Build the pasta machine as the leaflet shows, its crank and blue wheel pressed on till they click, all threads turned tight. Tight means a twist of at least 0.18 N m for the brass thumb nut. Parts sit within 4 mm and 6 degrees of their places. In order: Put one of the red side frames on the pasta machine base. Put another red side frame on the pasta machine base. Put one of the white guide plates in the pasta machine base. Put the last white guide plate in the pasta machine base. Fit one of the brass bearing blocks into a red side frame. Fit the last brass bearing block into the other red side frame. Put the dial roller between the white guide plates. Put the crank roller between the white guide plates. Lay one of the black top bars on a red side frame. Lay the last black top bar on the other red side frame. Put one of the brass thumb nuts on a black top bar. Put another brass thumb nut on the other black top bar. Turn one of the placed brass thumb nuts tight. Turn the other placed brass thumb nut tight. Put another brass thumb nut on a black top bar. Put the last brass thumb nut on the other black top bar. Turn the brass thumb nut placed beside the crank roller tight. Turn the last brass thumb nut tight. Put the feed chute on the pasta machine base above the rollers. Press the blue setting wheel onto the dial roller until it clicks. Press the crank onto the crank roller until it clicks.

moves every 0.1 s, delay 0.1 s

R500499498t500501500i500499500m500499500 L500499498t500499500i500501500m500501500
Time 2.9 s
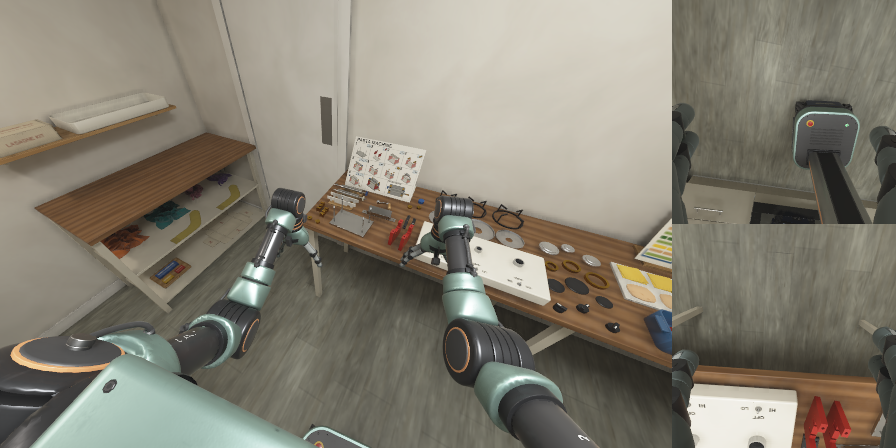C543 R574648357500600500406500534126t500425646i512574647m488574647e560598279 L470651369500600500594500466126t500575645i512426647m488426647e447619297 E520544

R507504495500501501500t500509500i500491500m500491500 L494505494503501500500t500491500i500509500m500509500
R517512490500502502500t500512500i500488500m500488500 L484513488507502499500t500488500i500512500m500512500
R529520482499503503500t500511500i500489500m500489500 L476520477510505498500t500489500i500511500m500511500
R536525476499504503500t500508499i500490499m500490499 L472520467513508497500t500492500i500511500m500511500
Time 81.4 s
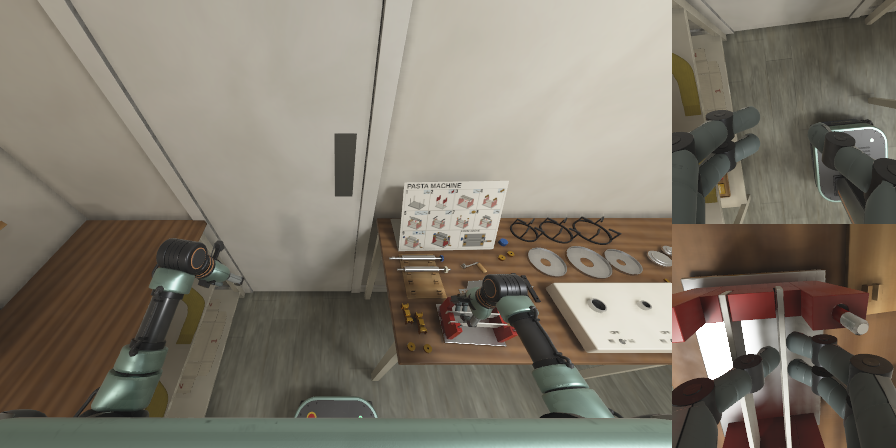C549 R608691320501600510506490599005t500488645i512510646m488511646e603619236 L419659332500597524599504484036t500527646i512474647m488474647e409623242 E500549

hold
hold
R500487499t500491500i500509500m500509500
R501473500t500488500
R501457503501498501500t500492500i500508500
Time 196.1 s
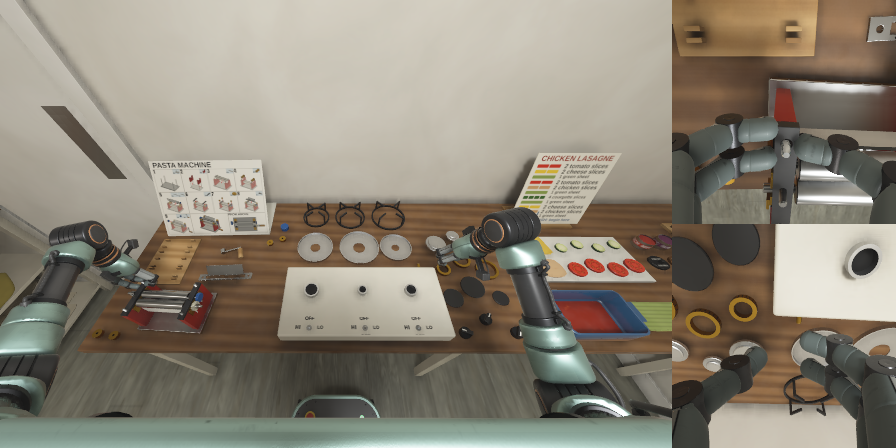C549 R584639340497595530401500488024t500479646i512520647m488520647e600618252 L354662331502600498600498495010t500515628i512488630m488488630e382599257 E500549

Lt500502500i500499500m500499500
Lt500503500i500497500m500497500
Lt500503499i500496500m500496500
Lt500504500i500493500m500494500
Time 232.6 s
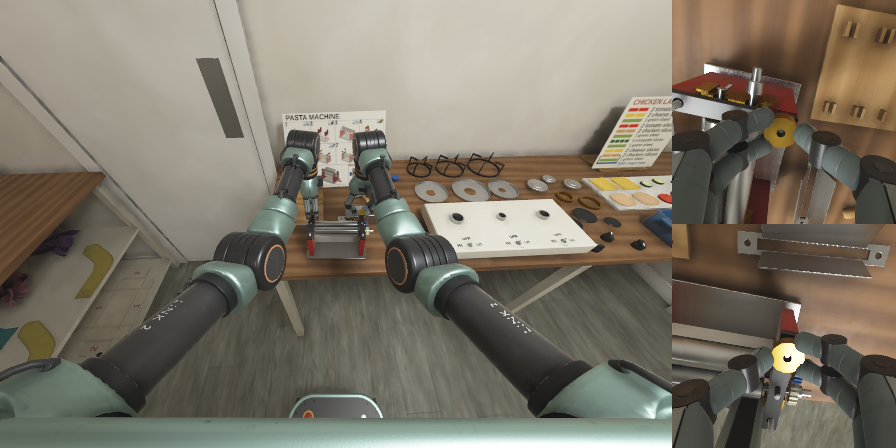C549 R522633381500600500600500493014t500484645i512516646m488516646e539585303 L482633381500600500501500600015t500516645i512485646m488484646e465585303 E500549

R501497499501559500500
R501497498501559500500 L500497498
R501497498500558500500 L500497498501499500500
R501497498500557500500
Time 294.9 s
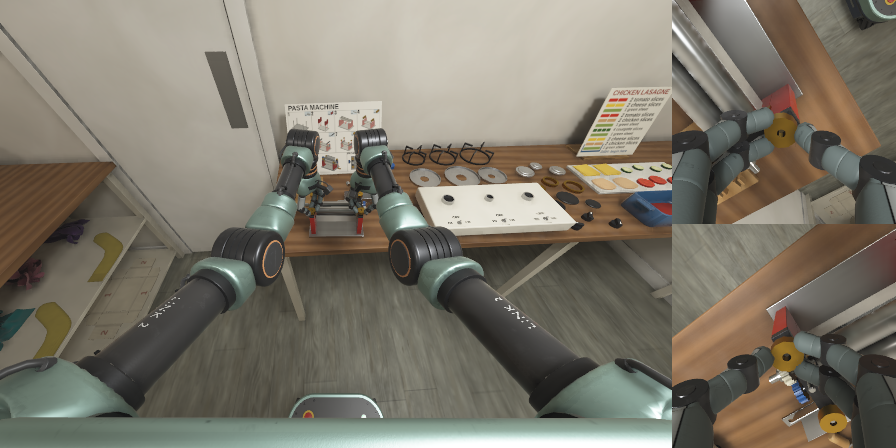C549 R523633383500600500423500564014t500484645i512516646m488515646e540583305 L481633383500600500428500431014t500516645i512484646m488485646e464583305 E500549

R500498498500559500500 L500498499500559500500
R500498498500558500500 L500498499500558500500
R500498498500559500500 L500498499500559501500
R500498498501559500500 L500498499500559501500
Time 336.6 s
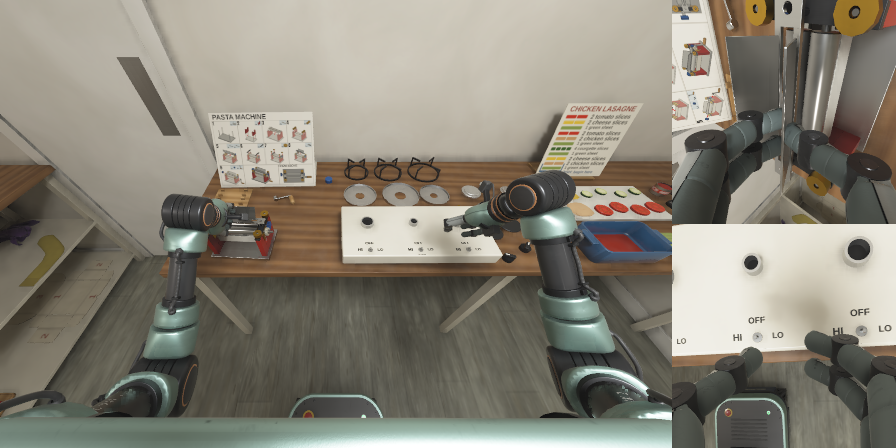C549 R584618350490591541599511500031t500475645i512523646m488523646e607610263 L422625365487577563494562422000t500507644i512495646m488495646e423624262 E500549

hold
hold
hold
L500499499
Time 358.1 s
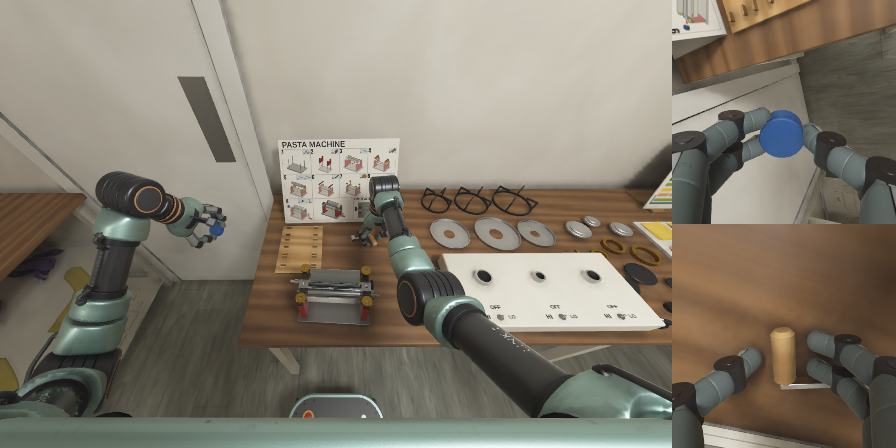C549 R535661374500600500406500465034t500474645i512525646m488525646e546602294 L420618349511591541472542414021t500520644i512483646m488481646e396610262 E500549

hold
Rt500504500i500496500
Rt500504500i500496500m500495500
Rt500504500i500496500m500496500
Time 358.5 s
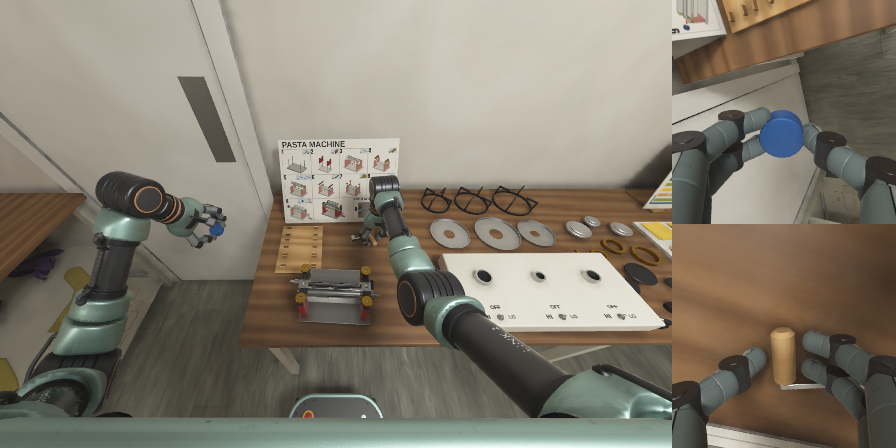C549 R535661374500600500406500465023t500479645i512520646m488519646e546602294 L420618349511591541472542414021t500520644i512483646m488481646e396610262 E500549

Rt500504500i500496500m500496500
Rt500504500i500496500m500495500
Rt500504500i500496500
Rt500504500i500496500m500495500
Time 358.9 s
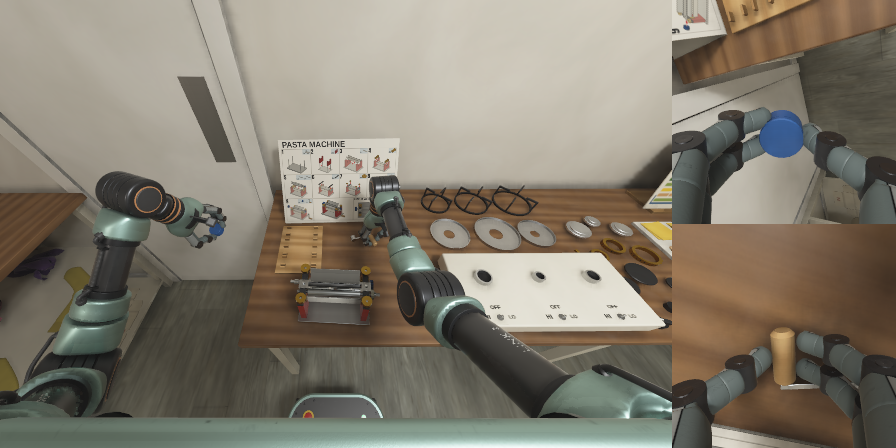C549 R535661374500600500406500465016t500483645i512516646m488515647e546602294 L420618349511591541472542414021t500520644i512483646m488481646e396610262 E500549

Rt500499500i500495500m500501500
Rt500505498i500496499m500496498
Rt500517492i500488495m500487494
Rt500528485i500481490m500478490
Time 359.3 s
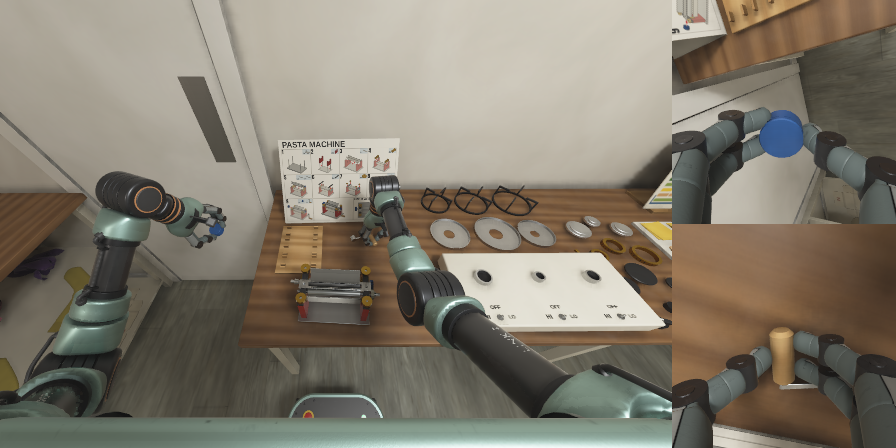C549 R535661374500600500406500465012t500485645i512514646m488514646e546602294 L420618349510591541472542414021t500520644i512483646m488481646e396610262 E500549

Rt500530483i500478489m500477489
hold
hold
R501488499500501500500 L514505500499501494500
R502478499500503500500 L528512502498502487500
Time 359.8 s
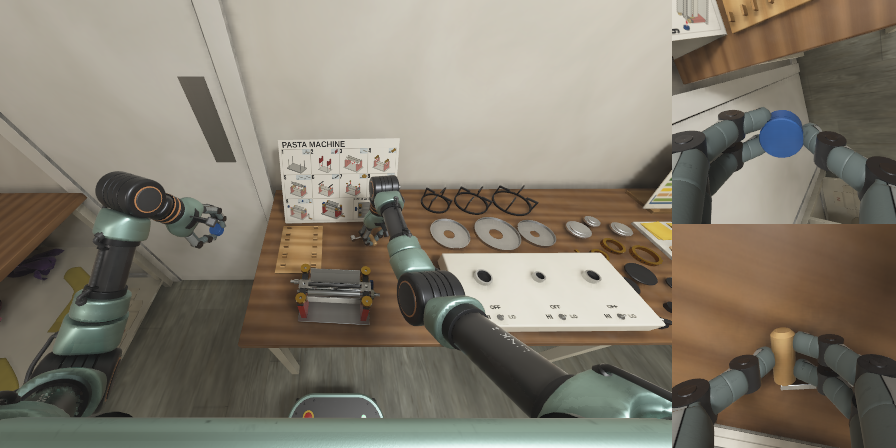C549 R535659374500600500406500465010t500486644i512514646m488514646e546602294 L422619349513590540473543414021t500520644i512483646m488481646e397611262 E500549

R505478500500512500500 L543517503497503479500
R509485500500523500500 L553518503496503474500
R511490501500530500500 L560517502495502470500
R512492501500532500500 L562513501494501469500
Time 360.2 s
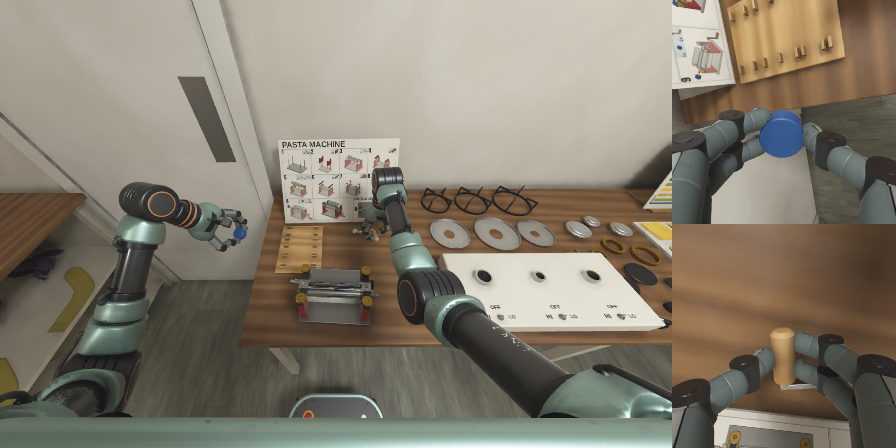C549 R537653374500600500401500487010t500486644i512514646m488514646e547601295 L440625350540584535483545412021t500520644i512483646m488481646e407617262 E500549

R512493501500533500500 L563508500493501467500
R512493501500533500500 L562503500492500466500
R512494501500533500500 L559498500492498467500
R512494500500532500500 L554494500491497468500
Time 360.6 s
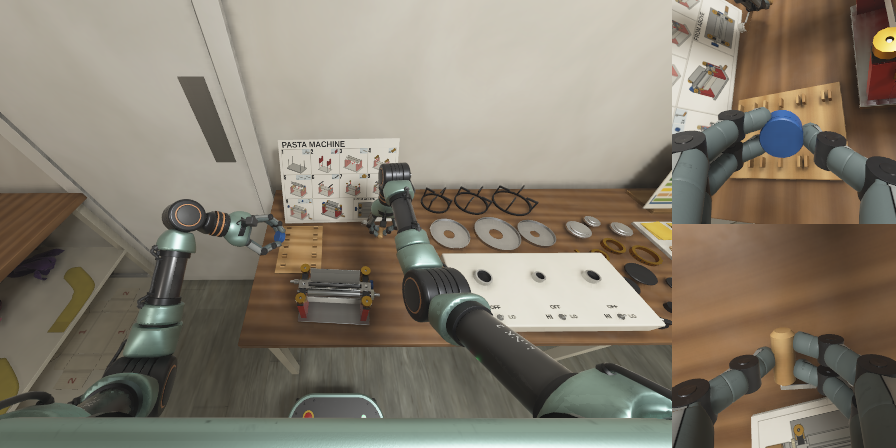C549 R542651375500600500406500534010t500486644i512514646m488514646e550601296 L466628351576560527503538408021t500520644i512483646m488481646e421623260 E500549

R512494500500532500500 L550491500490497468500
R512494500500533500500t500527485 L547490501489496468500
R511494500500533500500 L540489502490496471500
R511494500500533499500 L534488502490496474500
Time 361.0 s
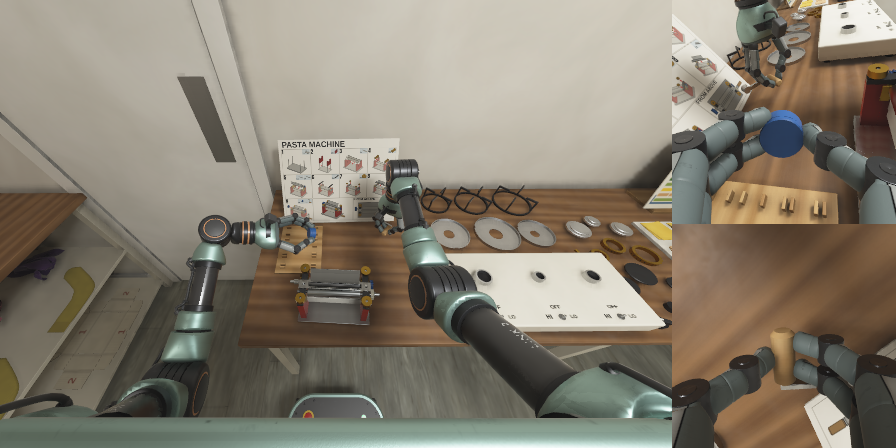C549 R546649375500600500431500573010t500486644i512514646m488513646e552601297 L487624352594524526521518404021t500520644i512483646m488481646e434626258 E500549

R512494500500533499500 L526490502491497479500
R512494500500532500500 L517493501493497485500
R511494500500532500500 L509495500497498492500
R510493500500533500500 L503497499499499497500
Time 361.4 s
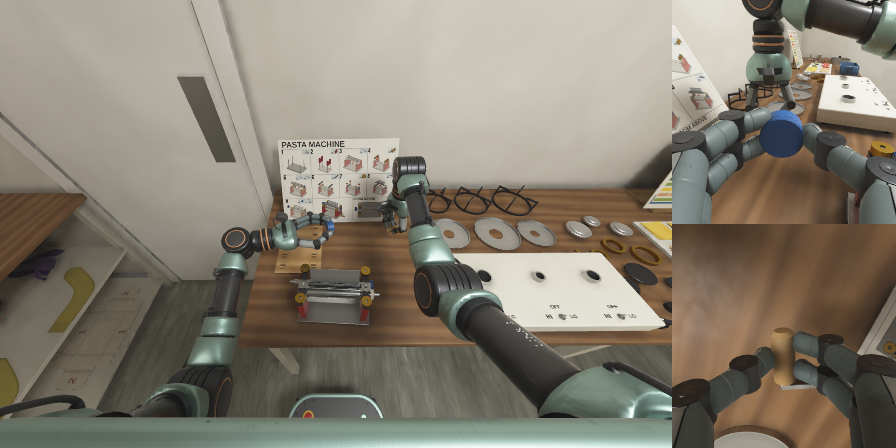C549 R551647376500600499472501596010t500486644i512514646m488513646e555600298 L497620353596501528528500404021t500520644i512483646m488481646e441627257 E500549

R511494500500533500500
R511494500501533499500
R511494500500533499500
R511494499500533500500
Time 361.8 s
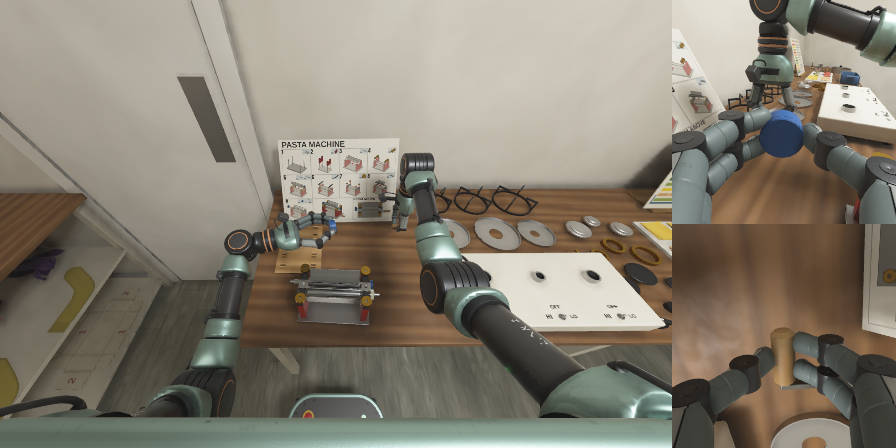C549 R555645377501600499519500598010t500486644i512514646m488513646e558599298 L497619353596500529529499404021t500520644i512483646m488481646e441627257 E500549

R511494499500532500500
R511494499501533500500
R511494500501533499500 L500499499
R511494499500532499500
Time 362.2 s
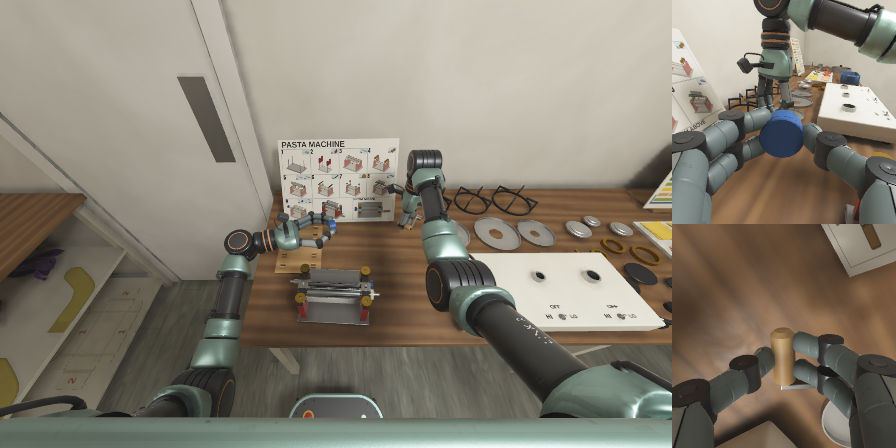C549 R560643377500600499562500578010t500486644i512514646m488513646e561599299 L497620353596500529529500404021t500520644i512483646m488481646e441627257 E500549

R510494499500532500500
R510494499500533500500
R511493499500533500500
R511493499501532500500
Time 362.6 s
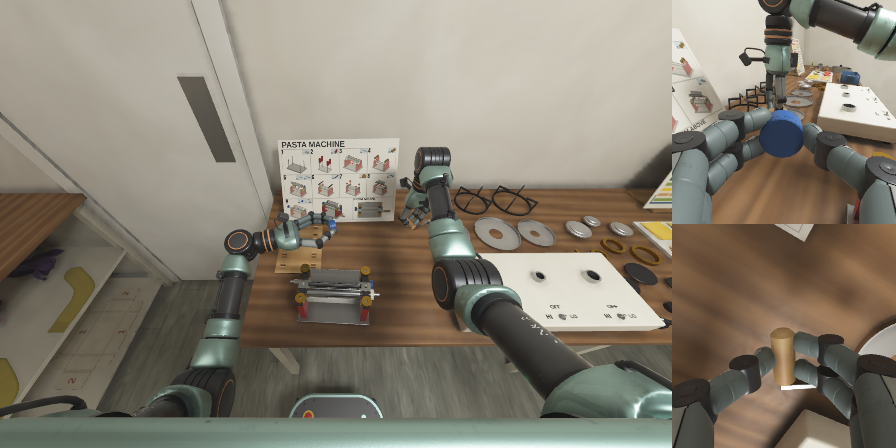C549 R565641377500600499591500542010t500486644i512514646m488513646e564598299 L497620353596500529529500404021t500520644i512483646m488481646e441627257 E500549

R511493499501532499500
R510494499500533499500
R510493499500533500500
R510494499500532500500
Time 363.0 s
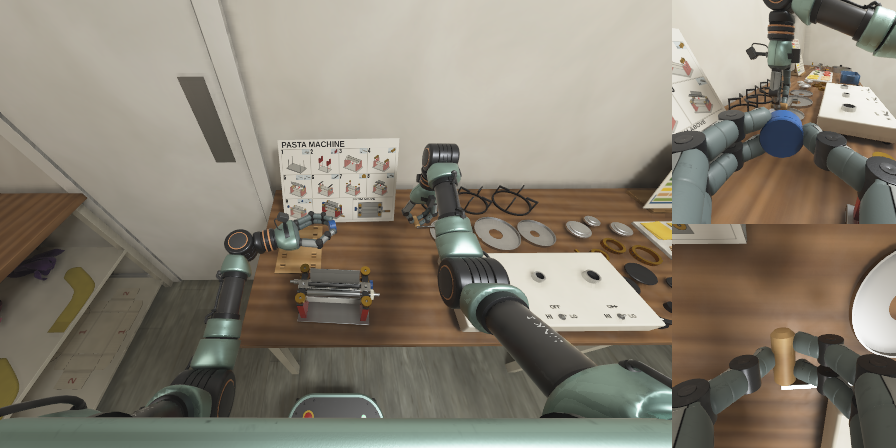C549 R569638377501600499600499496010t500486644i512514646m488513646e566597300 L497620353596500529529500404021t500520644i512483646m488481646e441627257 E500549

R511494499500533500500
R511494498500533500500
R510493498501532499500
R510493498501532499500
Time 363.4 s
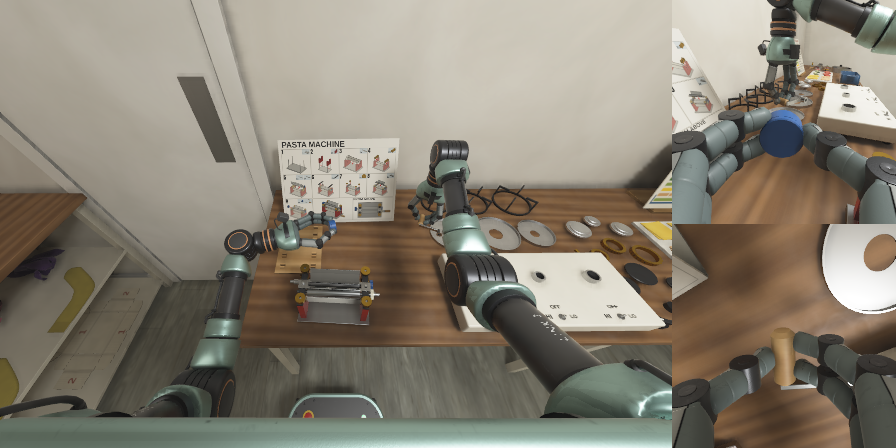C549 R574636377500600499587499451010t500486644i512514646m488513646e569596300 L497620353596500529529500404021t500520644i512483646m488481646e441627257 E500549

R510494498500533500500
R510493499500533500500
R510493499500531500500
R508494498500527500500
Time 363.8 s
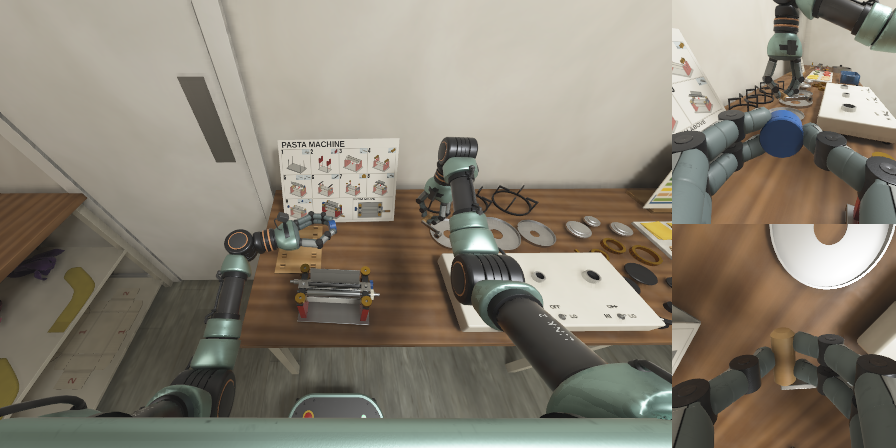C549 R578634377500600499555499417010t500486644i512514646m488513646e572595300 L497620353596500529529500404021t500520644i512483646m488481646e441627257 E500549

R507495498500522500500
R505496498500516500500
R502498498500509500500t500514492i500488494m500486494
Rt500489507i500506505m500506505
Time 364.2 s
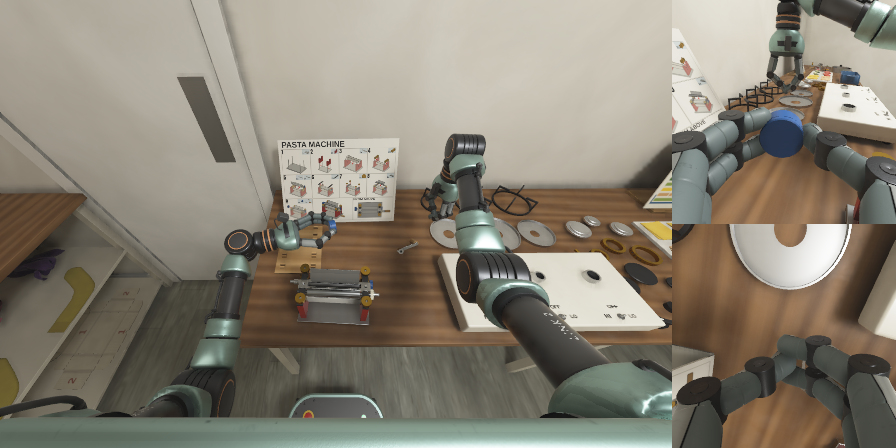C549 R581633377500600499529499404000t500500638i512503642m488503642e573595300 L497620353596500529529500404021t500520644i512483646m488481646e441627257 E500549

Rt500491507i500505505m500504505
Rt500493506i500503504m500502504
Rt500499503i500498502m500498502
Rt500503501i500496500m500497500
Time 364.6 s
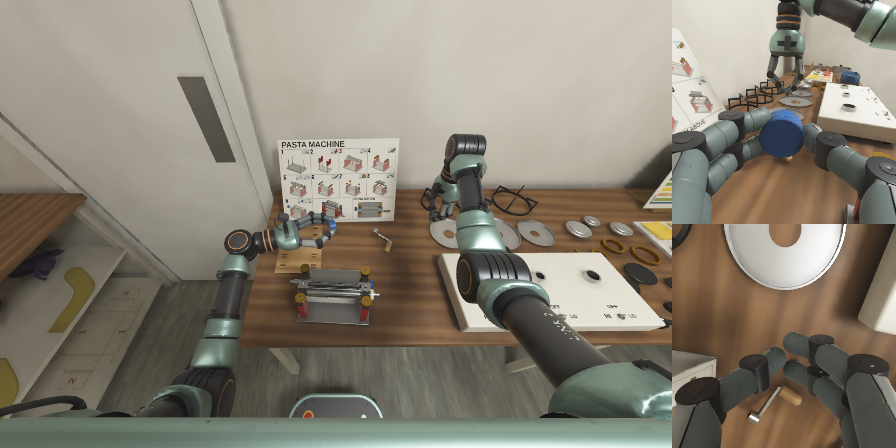C549 R581633377500600499528499404000t500492645i512508647m488507647e573595300 L497620353596500529529500404021t500520644i512483646m488481646e441627257 E500549

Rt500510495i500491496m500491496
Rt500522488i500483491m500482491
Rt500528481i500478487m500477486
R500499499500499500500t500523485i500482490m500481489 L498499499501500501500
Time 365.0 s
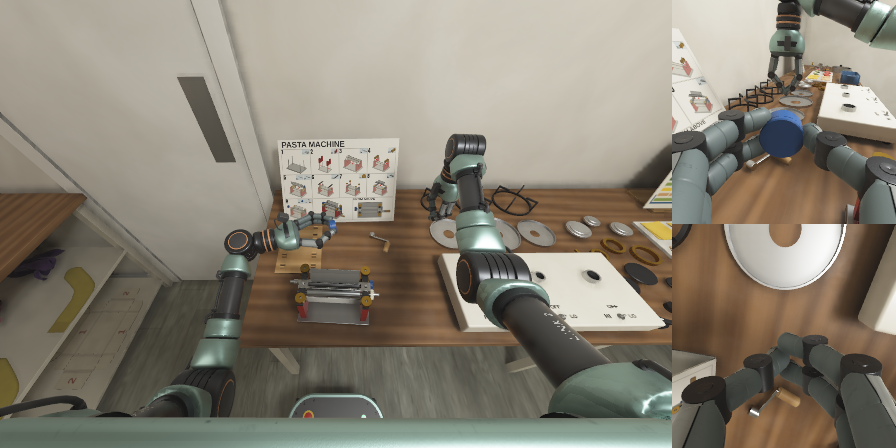C549 R581633377500600499528499404000t500497644i512502645m488502645e573595300 L497620353596500529529500404021t500520644i512483646m488481646e441627257 E500549

R501498499500493500500t500511492i500492495m500492494 L492502497503501507500
R502498498501485500500t500489500i500511500m500511500 L483505496505502514500
R502498498501477500500t500475502i500523502m500524502 L472508495507503521500
R502498498501471500500t500475503i500523503m500524503 L463510495508504527500
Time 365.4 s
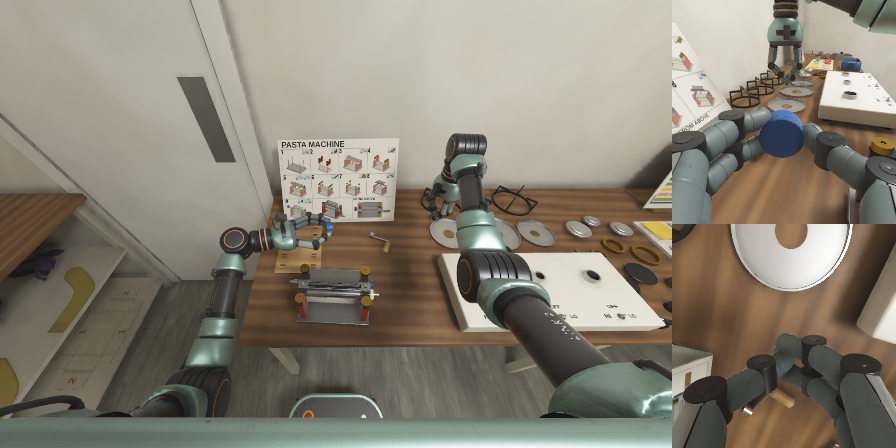C549 R581633377500600500542500409000t500496642i512505644m488504644e574595300 L492621352595512527526508404021t500520644i512483646m488481646e435627258 E500549

R503497499502468500500 L455511496508504531500
R504498498502467500500 L451509497507503532500
R504498498501467500500 L447506497507501532500t500466482i500528487m500532482
R504498498501466499500i500501500m500501500 L443503497507500533500
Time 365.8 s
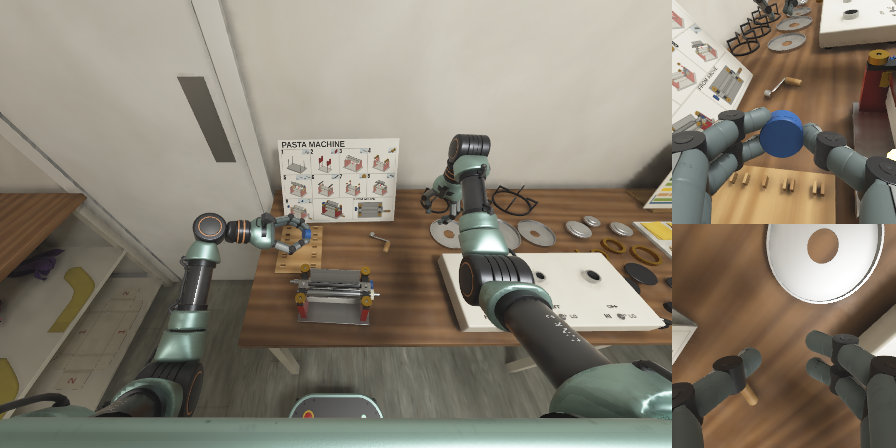C549 R583632377500600502578501438035t500473645i512525647m488525647e575596299 L473627351583549526514528405021t500520644i512483646m488481646e420623260 E500549

R503497498501467499500t500501501i500500499m500499500 L442498498506499532500
R503498497502467499500 L439494498505498532500
R503498498502467499500 L439489497504496531500
R504498498501467499500 L442486496503495529500
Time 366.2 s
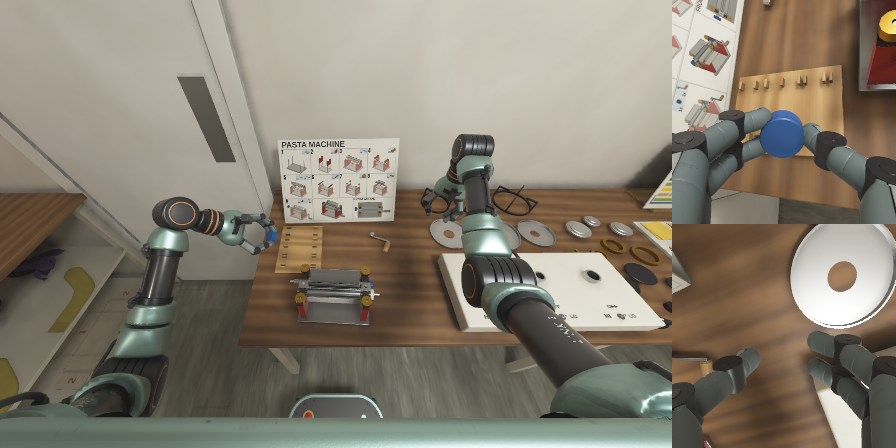C549 R584632376500600504598501481034t500474646i512525646m488525647e577597298 L447627351552579533500539408021t500520645i512483646m488481645e407617261 E500549

R504497498501467499500 L447482496503495526500
R504498498501467499500 L452481496503495523500
R504498498502467499500 L462482495503496518500
R504498498502467498500 L474486495502496513500
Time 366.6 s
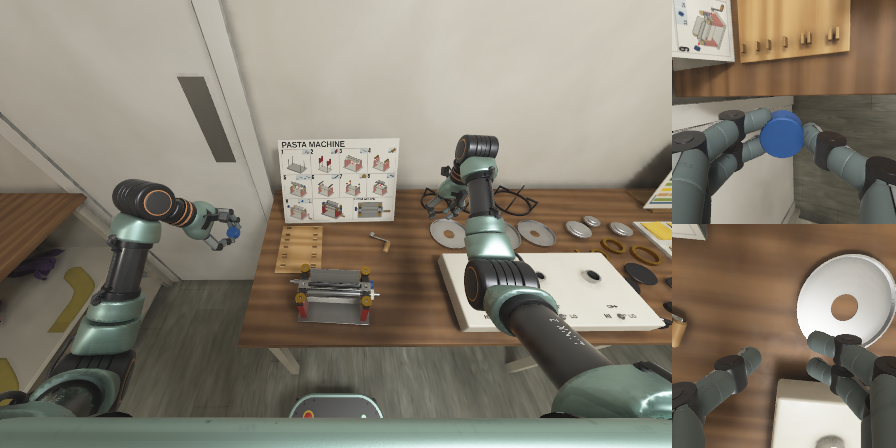C549 R586631376500600505596499528034t500474646i512525646m488525647e578597298 L425620350519590540492542409021t500520645i512483646m488481645e397611262 E500549

R504498498501466498500 L486491497
R503498498501467498500 L496497498
R503498498501467498500 L499499499500500501500
R503498497502467498500
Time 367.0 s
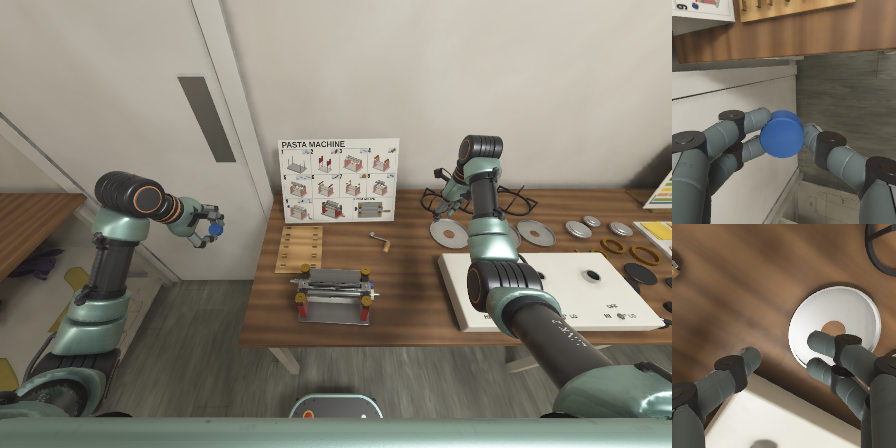C549 R587631376500600507572496569034t500474646i512525646m488525647e579598297 L419618349510591541491542410021t500520645i512483646m488481645e396610262 E500549

R504497497502467498500 L501499499
R504497498501468497500
R503498498501468497500
R503498498501467497500
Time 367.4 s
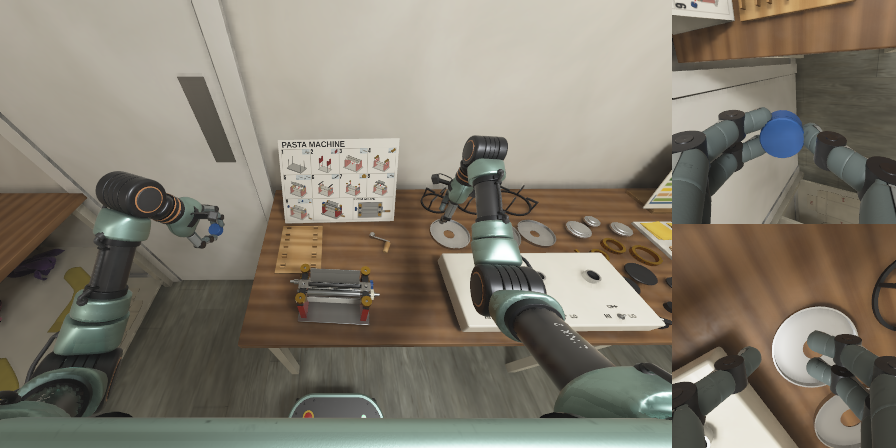C549 R588630375500600508532492594034t500474646i512525646m488525647e580599296 L419618349509591541491542410021t500520645i512483646m488481645e396610262 E500549

R503498498502467497500
R503497498502467497500
R503497497501467496500
R503498497501467496500
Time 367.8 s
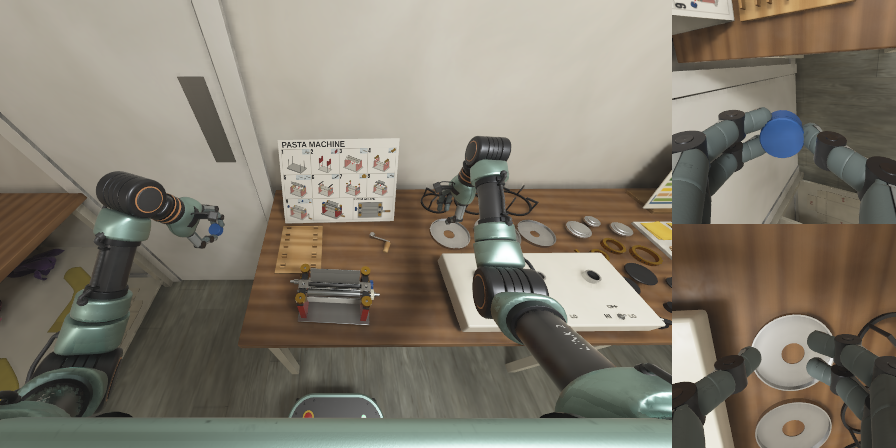C549 R589629375500599511485490598034t500474646i512525646m488525647e582600295 L419618349510591541491542410021t500520645i512483646m488481645e396610262 E500549

R503498498501467496500
R503497498501467497500
R503497498501467496500
R504498497502468496500
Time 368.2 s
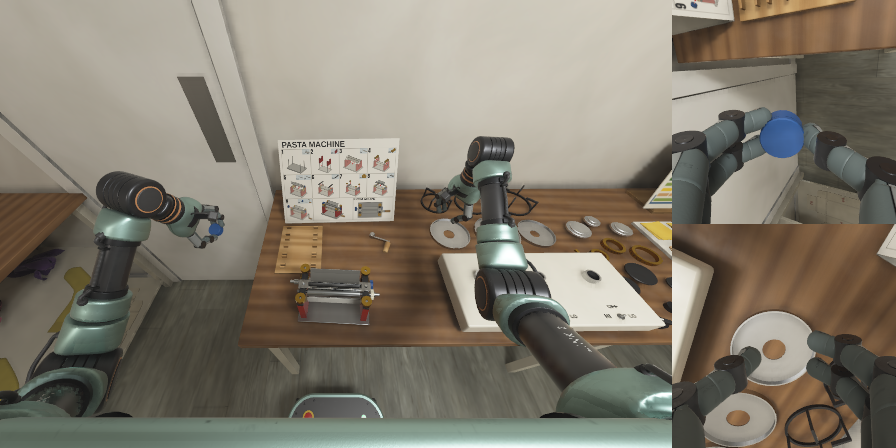C549 R591629375500599512441490580034t500474646i512525646m488525647e583600294 L419618349510591541491542410021t500520645i512483646m488481645e396610262 E500549

R503498498502470496500
R503497498501472496500
R502498498501477497500
R501498498500484498500
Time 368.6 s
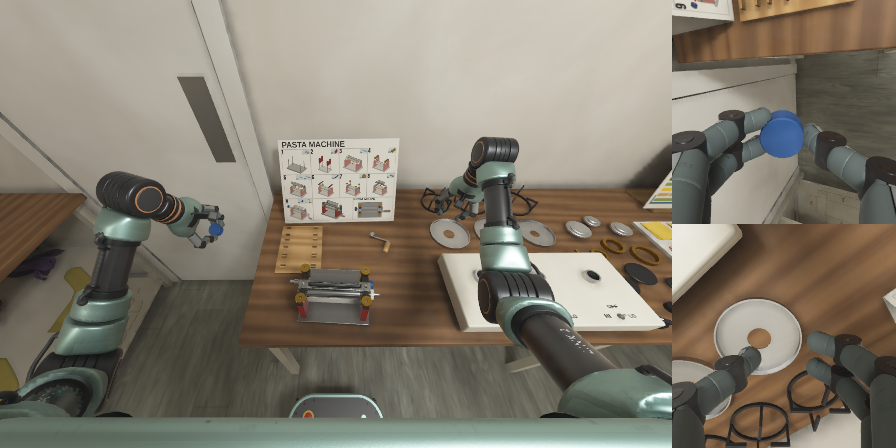C549 R592628374500599514413493549034t500474646i512525646m488525647e584601293 L419618349510591541491542410021t500520645i512483646m488481645e396610262 E500549

R500499498500491499500
hold
hold
hold
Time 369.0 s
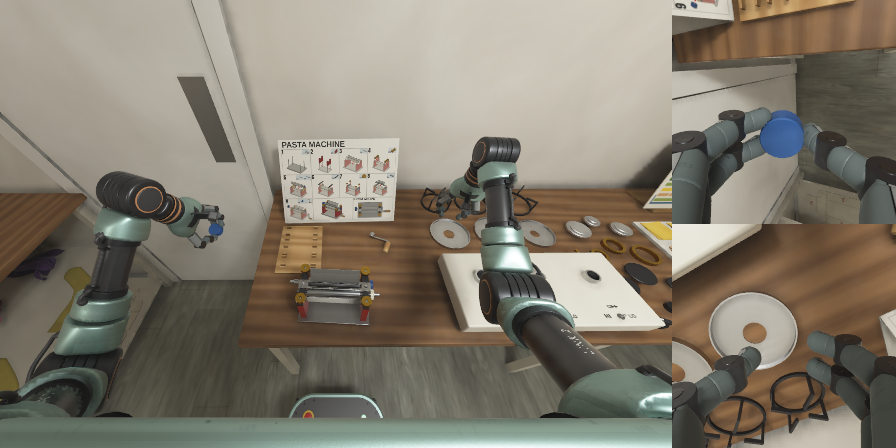C549 R592628374500599514408495538034t500474646i512525646m488525647e584601293 L419618349510591541491542410021t500520645i512483646m488481645e396610262 E500549

R501499499 B499504500
B497514500
B495529501
B492542501
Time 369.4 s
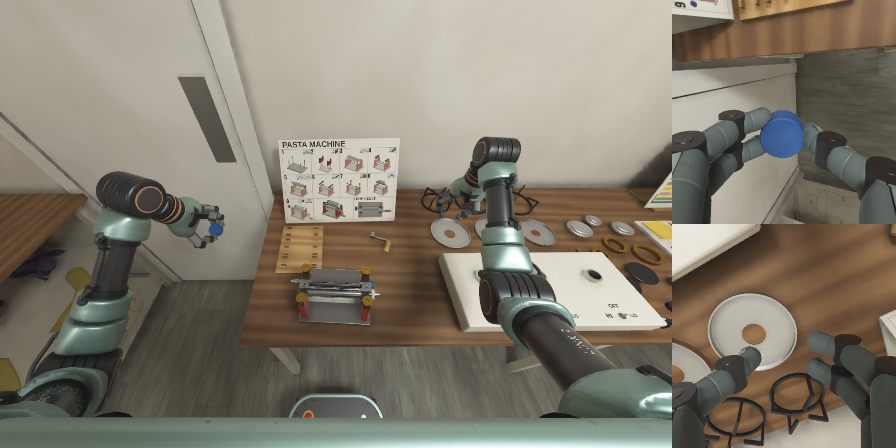C549 R591629374499599514408494538034t500474646i512525646m488525647e580601292 L419617349509591541490542410021t500520645i512483646m488481645e392610261 E500549

B490554501
B489559501
B488562502
B489557501
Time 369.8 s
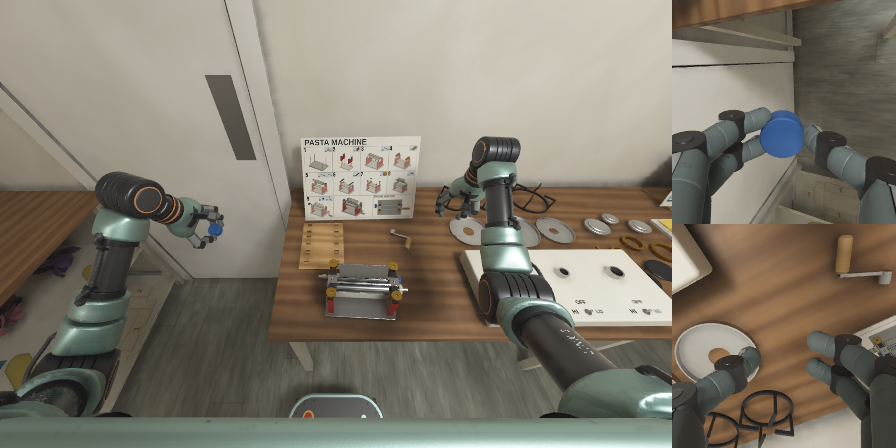C549 R592628374500599514408495538034t500474646i512525646m488525647e581601292 L419618349510591541491542410021t500520645i512483646m488481645e393610261 E500549

B490548501
B493536501
B496521501
hold
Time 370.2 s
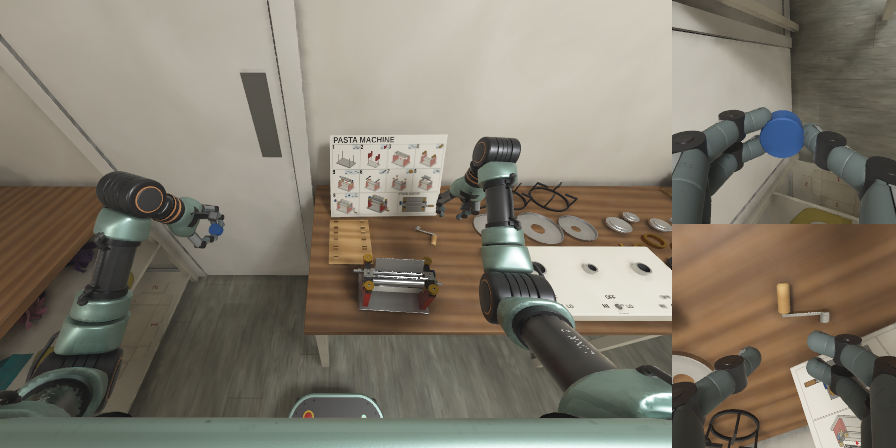C549 R593627374500599514408495538034t500474646i512525646m488525647e586601293 L420618349510591541491542410021t500520645i512483646m488481645e398610263 E500549

hold
hold
hold
hold
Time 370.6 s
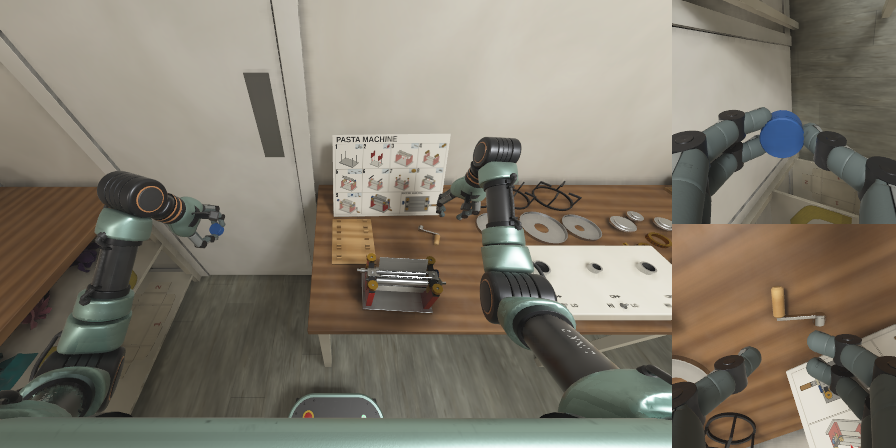C549 R592628374500599514408494539034t500474646i512525646m488525647e583601293 L419617349509591541490542410021t500520645i512483646m488481645e395610262 E500549

hold
hold
hold
hold
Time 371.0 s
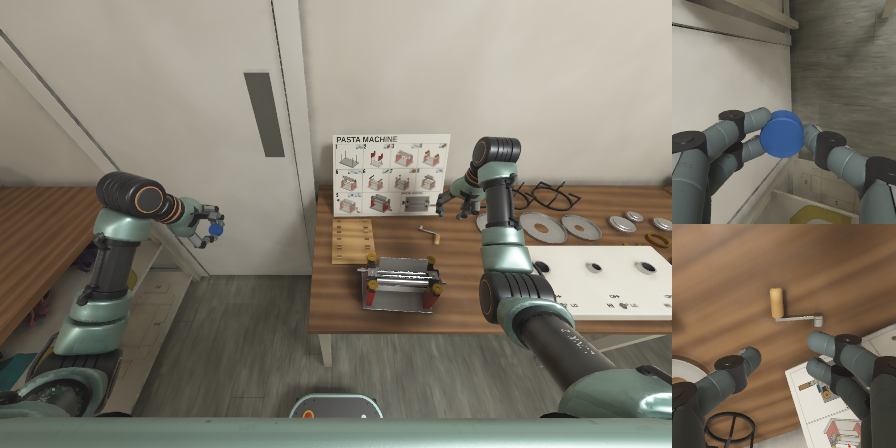C549 R592628374500599514408495539034t500474646i512525646m488525647e585601293 L420618349510591541491542410021t500520645i512483646m488481645e397610262 E500549

hold
R501513501497500500500
R501527502494500500500
R501538502492500500500
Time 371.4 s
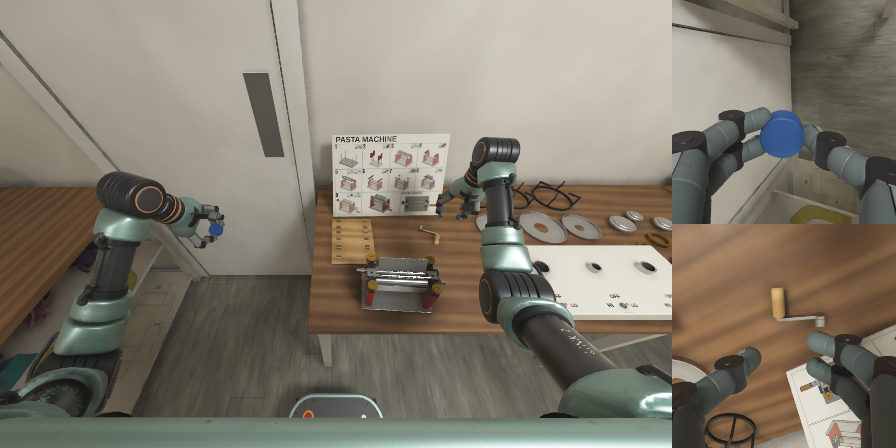C549 R592632375500599511408496539034t500474646i512525646m488525647e583600294 L419618349510591541491542410021t500520645i512483646m488481645e396610262 E500549

R501541501492500500500
R501536499494500500500
R500527498497500500500
R500513498
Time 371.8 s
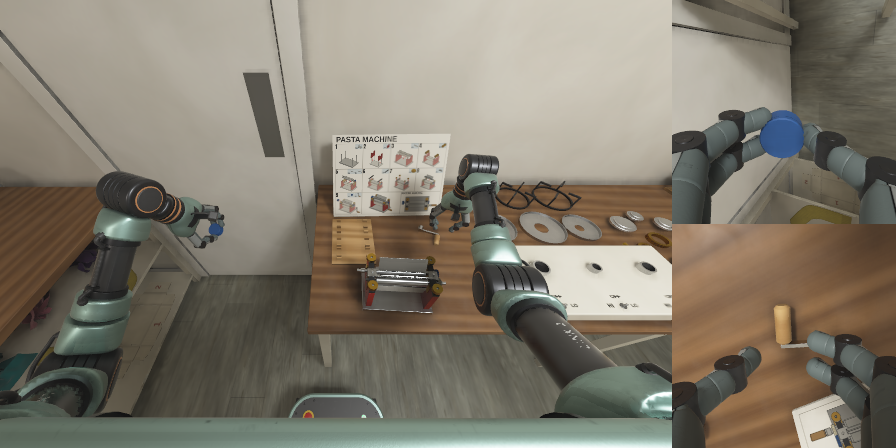C549 R593649375499600500408499539034t500474646i512525646m488525647e580598296 L419618349510591541491542410021t500520645i512483646m488481645e396610262 E500549

R500504497
hold
R500499499
hold
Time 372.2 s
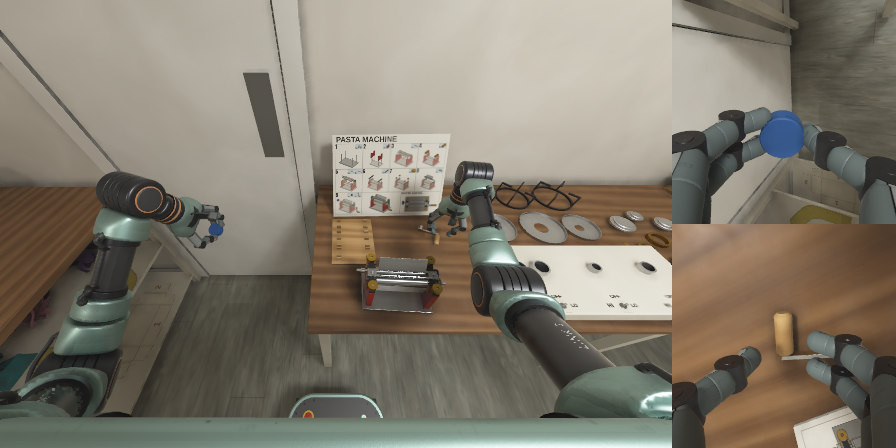C549 R593650375500600500408500539034t500474646i512525646m488525647e580599296 L419618349510591541491542410021t500520645i512483646m488481645e396610262 E500549

R500500499
R500506498
R499513497499499499500
R499519497
